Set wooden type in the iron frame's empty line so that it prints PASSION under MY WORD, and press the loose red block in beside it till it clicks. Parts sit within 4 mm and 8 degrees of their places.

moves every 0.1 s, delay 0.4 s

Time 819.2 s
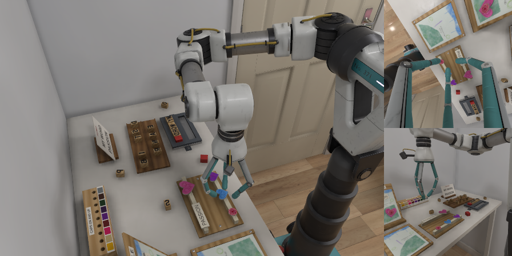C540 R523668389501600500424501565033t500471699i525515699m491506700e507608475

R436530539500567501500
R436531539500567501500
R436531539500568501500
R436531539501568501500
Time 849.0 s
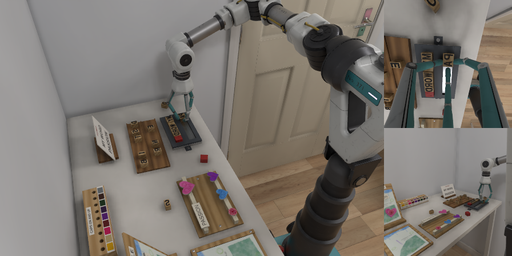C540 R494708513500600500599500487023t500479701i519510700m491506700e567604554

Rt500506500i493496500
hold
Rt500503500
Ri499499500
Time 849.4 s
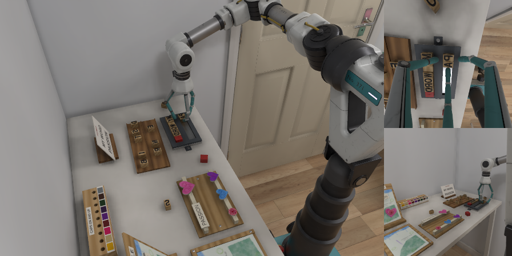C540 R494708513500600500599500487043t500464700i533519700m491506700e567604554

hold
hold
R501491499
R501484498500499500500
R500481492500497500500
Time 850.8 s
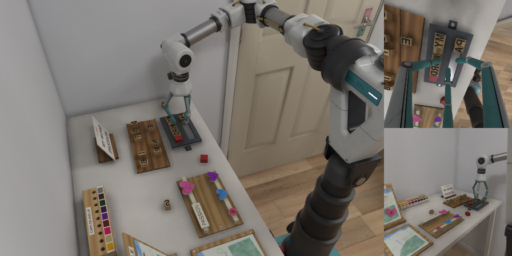C540 R493703499500600500600500508033t500471700i526514700m491506700e561607552

R495498418500466500500
R494498418500466500500
R494499419500466500500e454514446
R494499419500467500500
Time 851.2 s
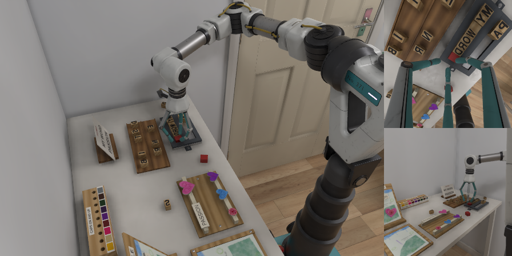C540 R491703474500600500591500542033t500471700i526514700m491506700e545614542

R495499419499467501500
R495499419499467501500
R496501425499470501500
R496504433500473500500
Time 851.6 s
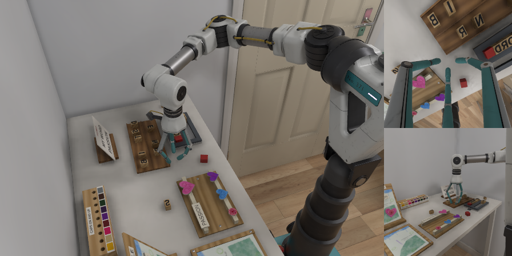C540 R488703449501600501569499572033t500471700i526514700m491506700e529620526

R498506450500479500500
R499506465500486500500
R500503481499492501500
hold
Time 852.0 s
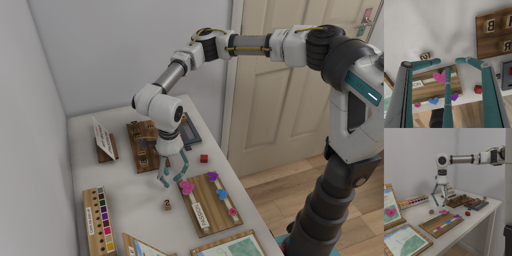C540 R486703424500600500540500592033t500471700i526514700m491506700e517623507

hold
hold
R501499499500500500500
hold
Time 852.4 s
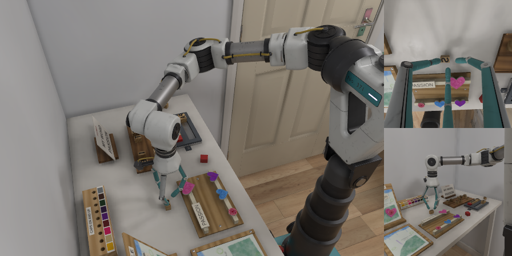C540 R485705411500600501522499598033t500471700i526514700m491506700e512625494

hold
R502501498500502500500
R504504497500504500500
R504509496
R504512497501503500500
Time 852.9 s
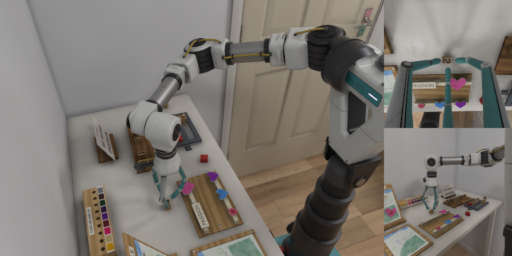C540 R485705410500600500521500598033t500471700i526514700m491506700e512625494

R503513498
R502512499500501500500
hold
hold
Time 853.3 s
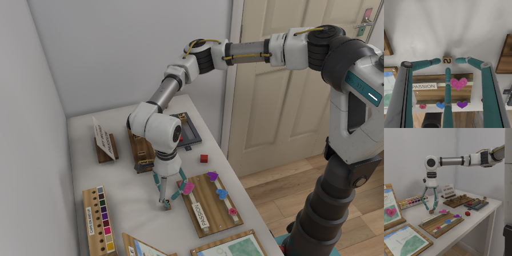C540 R486707409500600500524500597033t500471700i526514700m491506700e512626494

hold
hold
hold
Rt500509500i492496500
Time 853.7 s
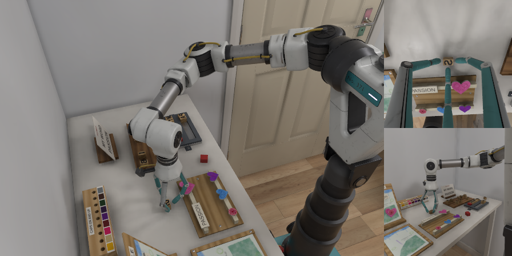C540 R486711409500600500525500597033t500471700i526514700m491506700e512628493

hold
hold
Ri496498499
Rt500503499i495496498
Rt500505498i493494497
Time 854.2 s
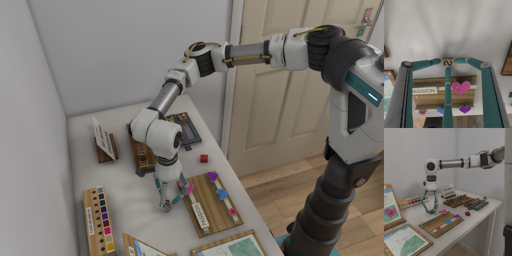C540 R486711409500600500525500597030t500474700i524513700m491506700e512628493

Rt500506498i493492497
Rt500506498i493491497
Rt500507498i493489497
Ri493488497
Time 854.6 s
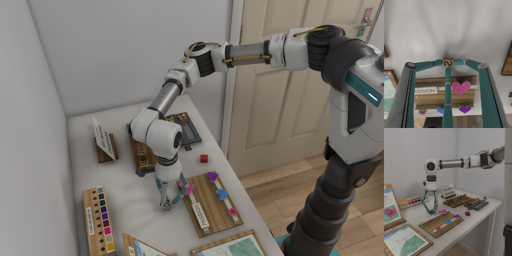C540 R486711409500600500525500597023t500479700i518512700m491506700e512628493

hold
hold
R501491499
R501481500500501500500
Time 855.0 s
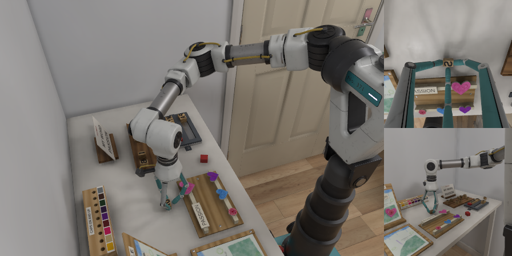C540 R486711409500600500525500597022t500480699i518511699m491506700e512628493

R502472506500504501500
R503468516500508501500
R506473535500515502500
R507481553499522502500
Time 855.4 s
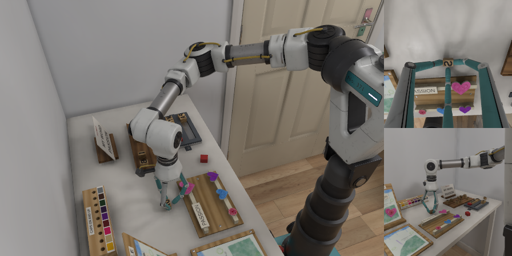C540 R486711409500600500525500597022t500479699i518510700m491506700e512628493

R509489567499528502500
R510494573498532502500e536488568
R510497576498533502500
R510498576498534503500
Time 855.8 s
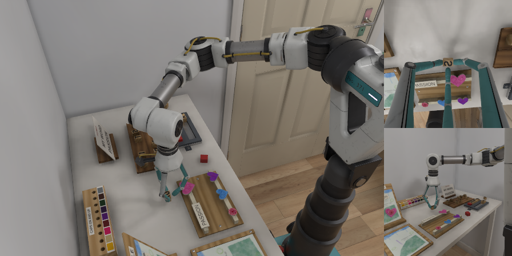C540 R486702413499600500532501595022t500479699i518510700m491506700e513624498

R511498577498534503500
R511498577497534503500
R511499577497533502500
R510498577497533502500
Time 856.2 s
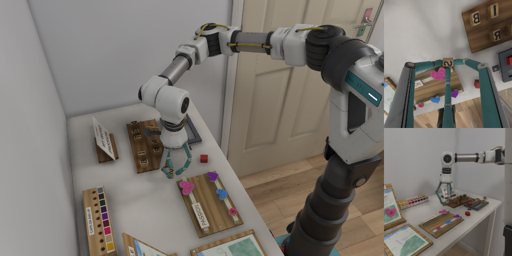C540 R488700435496600498560504580022t500479699i518510700m491506700e523621518

R511499577497533502500
R510498577496533502500
R510498577496533502500
R510498576495533502500
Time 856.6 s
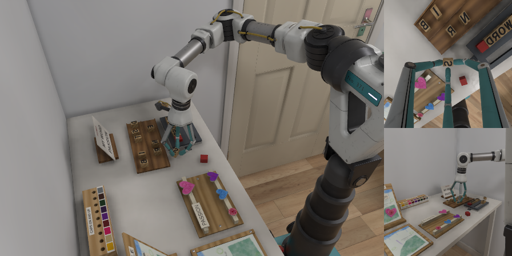C540 R491700459492600497584508553022t500479699i518510700m491506700e540616537

R509499570495531502500
R509501562496527502500
R507501547497521501500
R505502533498514501500e524491507
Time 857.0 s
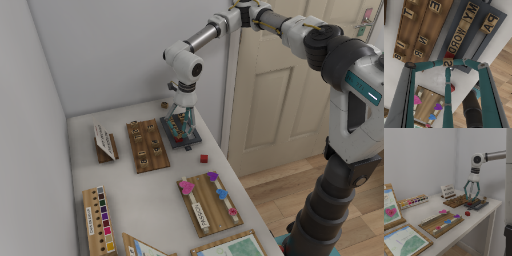C540 R494700483489599496597511520022t500479699i518510700m491506700e559608551

R503501518499508501500
hold
hold
hold
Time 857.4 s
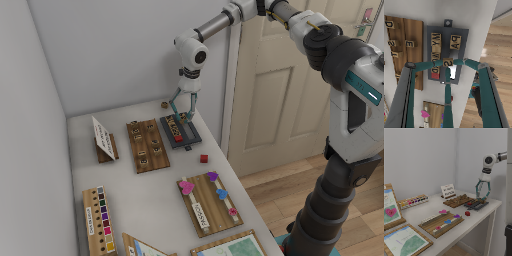C540 R496700503486599495598513489022t500479699i518510700m491506700e574600557

hold
R501503498499501499500
R500508497
R500512498
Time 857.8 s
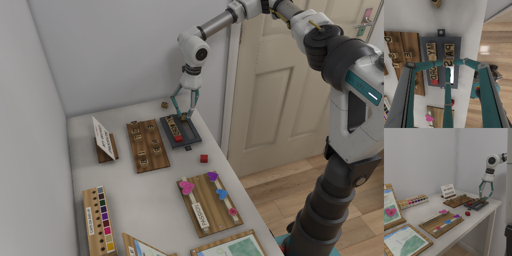C540 R497701508485599495597514482022t500479699i518510700m491506700e578599557

R500513498499501500500
R502511499
R503508499
R504505500
R505502501
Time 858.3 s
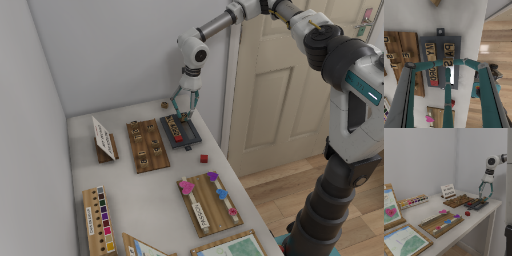C540 R496703508486599494597513481022t500479699i518510700m491506700e577600557

R503501500502500496500
R499502500503500492500
R495503499504500488500
R494504500505500487500
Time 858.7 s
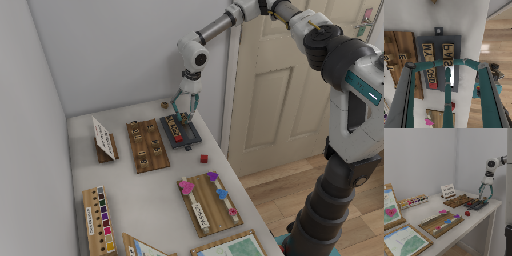C540 R497706508486599494597513480022t500479699i518510700m491506700e576600557

R496502500
hold
R500499499501500498500
hold
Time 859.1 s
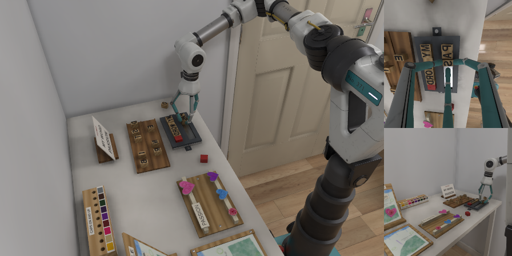C540 R497707508492600496598507480022t500479699i518510700m491506700e572602556

hold
hold
Rt500491500i507504500
Rt500485500i513507500
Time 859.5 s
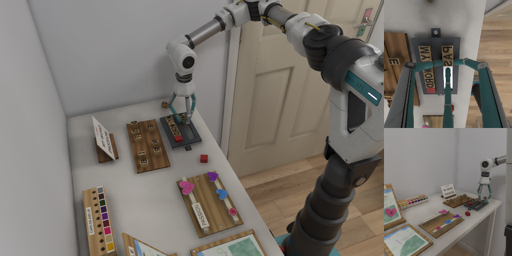C540 R496708508500600499598500481022t500479699i518510700m491506700e567605554

Rt500484499i515509499
Rt500496500i506504500
Rt500505500i497499500
Rt500507501i493497501
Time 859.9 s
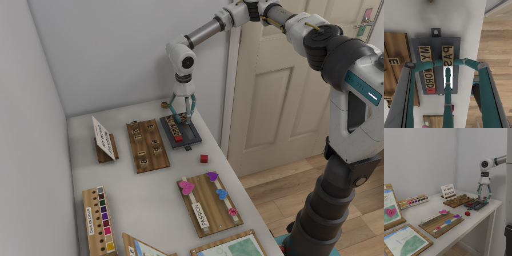C540 R496708508500600499598499481024t500477699i519510700m491506700e566605554

hold
Rt500502500
hold
hold
